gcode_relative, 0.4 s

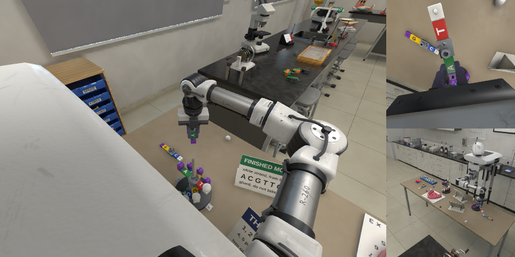R 584 398 169, -1 0 -100, 73 -68 0, 21. Base. Head 44 43. Camera 230 58 662, 53 51 -68, 69 -72 0

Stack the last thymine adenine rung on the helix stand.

G91 G1 X-21.5 Y-12.2 Z17.6 A-0.2 B-0.1 C-16.4 S0.0
